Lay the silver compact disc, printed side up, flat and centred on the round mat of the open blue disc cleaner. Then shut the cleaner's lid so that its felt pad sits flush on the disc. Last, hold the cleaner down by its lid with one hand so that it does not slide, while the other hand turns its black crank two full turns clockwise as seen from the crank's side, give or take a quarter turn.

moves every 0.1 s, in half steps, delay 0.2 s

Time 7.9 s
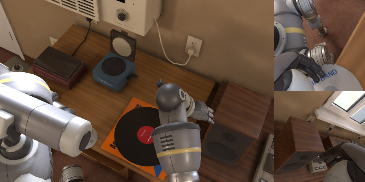C555 R545702367500600500596500529081t513490603i518589604m503590605r489590602l476588586e526682283 L435808401555571544551430549030t512482604i520439605m505439605r491466555l482467550e363731426

L470524481539510454500e420490385
L477530488539510456500e438496385
L483532492537510458500e457504389
L487536493534510461500e483518416
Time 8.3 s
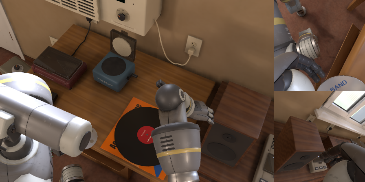C555 R545702367500600500596500529081t513490603i518589604m503590605r489590602l476588586e526682283 L429811396576536554526407524030t512482604i520439605m505439605r491466555l482467550e346729403

L492534495528510467500e504528466
L500528500521508474500e519530496
L502520502514506483500
L504508500507502491500
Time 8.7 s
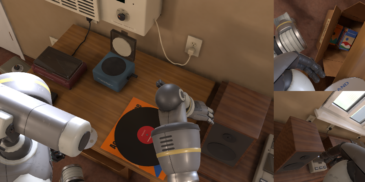C555 R545702367500600500596500529081t513490603i518589604m503590605r489590602l476588586e526682283 L427816395584505553504400503030t512482604i520439605m505439605r491466555l482467550e346733393

hold
hold
L500500502
L504500502t500497500i500502500m500503500
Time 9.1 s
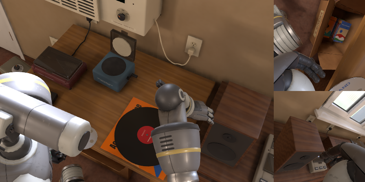C555 R545702367500600500596500529081t513490603i518589604m503590605r489590602l476588586e526682283 L428817395585500553499400500030t512482604i520439605m505439605r491466555l482467550e347735393

L509500507t500496500i500504500m500504500
L519500512t500496500m500504500
L526500517t500499500i500501500m500501500
L526500517t500496499i499501500m500502499r500500499
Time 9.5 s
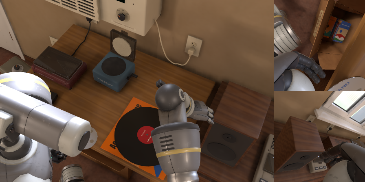C555 R545702367500600500596500529081t513490603i518589604m503590605r489590602l476588586e526682283 L429817396585500553500400500025t513479604i520442605m505442605r491466555l482467550e348736393

L523500514t500500501m500501500r501500500
L513500509t500499500i499500500r501500500
L506500505t500495499i500502500m500502500r500500499l500500499
Lt500499500m500500501r499500500l500500501
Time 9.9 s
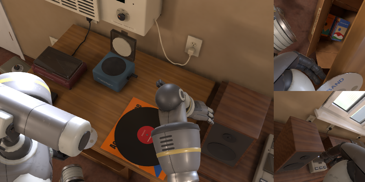C555 R545702367500600500596500529081t513490603i518589604m503590605r489590602l476588586e526682283 L434817399585499553499400500021t513477604i519443605m505444605r492466555l482467550e349737394

Lt500496499i500501500m500501500l501500500
Lt500502500r500500501l500500501
Lt500498500i500503500m500504500
Lt500498501m500505500
Li501504500
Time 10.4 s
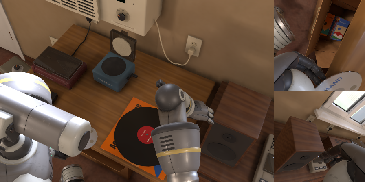C555 R545702367500600500596500529081t513490603i518589604m503590605r489590602l476588586e526682283 L435817400585500553500400500017t513475604i519444605m505445605r492466555l482467550e349738394

Lt500497500i500504500m500505500
Lt500495500i500504500m500505500
Lt500495500i500504500m500505500
Lt500496500i500504500m500505500
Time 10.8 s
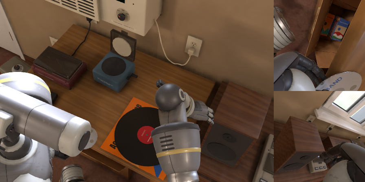C555 R545702367500600500596500529081t513490603i518589604m503590605r489590602l476588586e526682283 L434817400585500553500400500009t513472604i520449605m505451605r492466556l482467550e349738394

Lt500495500i500504500m500505500
Lt500495500i500504500
Lt499500500i500505501m500500499
Lt500497499i500501500m500502499
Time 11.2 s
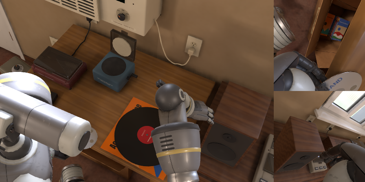C555 R545702367500600500596500529081t513490603i518589604m503590605r489590602l476588586e526682283 L434817400585500553500400500000t513468605i520454605m505456606r492466556l482467550e349738394

Lt501492497i499501499m500505498r500500499l501500499
Lt501487495i499502498m499507497r500500497l501500498
Lt501486495i499504498
L500498500m499507496l500500498
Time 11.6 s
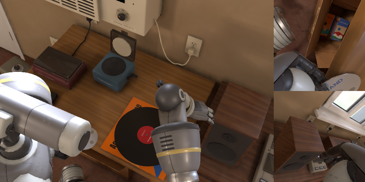C555 R545702367500600500596500529081t513490603i518589604m503590605r489590602l476588586e526682283 L434817400585500553500400500000t513467605i520455605m506456606r492466555l482467550e349738394

L500492500r500500498l500500498
L503482506r500500498
L508468517498498502500t501488496i499505498r500500498l501500498
L515454534498494504500
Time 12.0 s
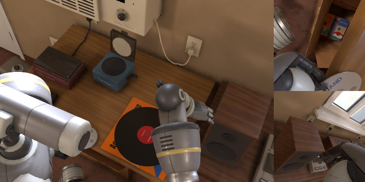C555 R545702367500600500596500529081t513490603i518589604m503590605r489590602l476588586e526682283 L435815400585500553500400500000t513465604i520455605m505457605r492466552l482467547e349736395

L522440555495490506500r500500498l500500498
L529434569495488506500
L532432574493486507500
L532430574493486507500r500499498l500499498
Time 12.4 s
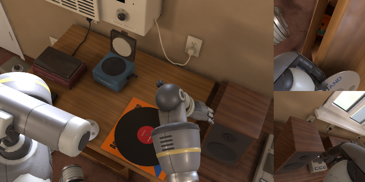C555 R545702366500600500596500529081t513490603i518589604m503590605r489590602l476588586e526682283 L438805409582504557503400503000t513466605i520455605m505457605r492467550l482467545e348731403

L532430574493488507500
L532434576493488507500
L532440578493486507500
L534452582495486506500r499499499l500499499
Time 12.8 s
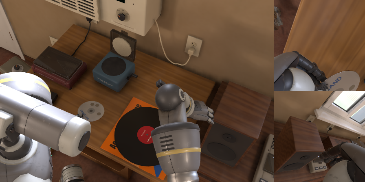C555 R545702367500600500596500529081t513490603i518589604m503590605r489590602l476588586e526682283 L445791425576511564508401508000t513466605i520455605m505457605r492466548l482466543e353722421

L537470588495488506500
L538484595495490506500
L538492599495490506500
L538494599495488506500
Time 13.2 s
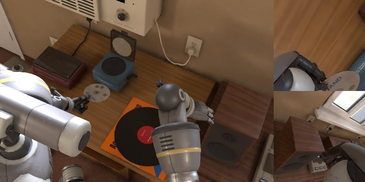C555 R545702367500600500596500529081t513490603i518589604m503590605r489590602l476588586e526682283 L453782446569518570512402514000t513466605i520455605m505457605r491465547l482465542e362714436

L538494599493488505500
L538496599493490505500
L538496597495490506500
L539498589497492506500
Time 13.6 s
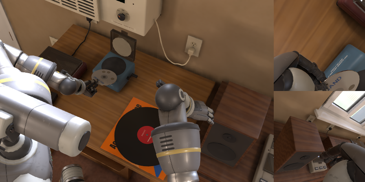C555 R545702367500600500596500529081t513490603i518589604m503590605r489590602l476588586e526682283 L460781465563523574514403518000t513466605i520455605m505457605r491465547l482465542e374707446

L536504574498494504500
L530506555498496502500
L520504536e562456527
L510502519e546462517
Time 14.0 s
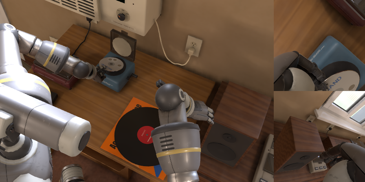C555 R545702367500600500596500529081t513490603i518589604m503590605r489590602l476588586e526682283 L467782482558527577516404521000t513466605i520455605m505457605r491465547l482465542e388700454

Le523482508
Le506496503
Le500502500
hold
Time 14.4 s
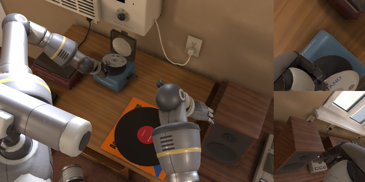C555 R545702367500600500596500529081t513490603i518589604m503590605r489590602l476588586e526682283 L469782486558527577516404522000t513466605i520455605m505457605r491465547l482465542e394695456

hold
L500506500504498504500
L498514496507498507500e603436519
L503518494509498509500e595458512
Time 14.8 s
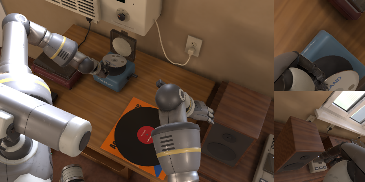C555 R545702367500600500596500529081t513490603i518589604m503590605r489590602l476588586e526682283 L469782486558527577516404522000t513466605i520455605m505457605r491465547l482465542e398692457

L499524494507498509500e562490505
L498518496e534502502
L500510498t501491497i499504499m500505498r500499500e516504500
Lt500497499i500501499m500502499e504502500
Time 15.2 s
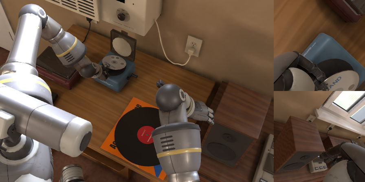C555 R546702367500600500596500529081t513490603i518589604m503590605r489590602l476588586e526682283 L469787485555526579522404517000t513466605i520455605m505457605r491465547l482465542e413687459

L500500500t500501500i500499500m500499500r500501500
L500498500r500501500
L500496500t500501500i500499500m500499500
Li500499500m500499500
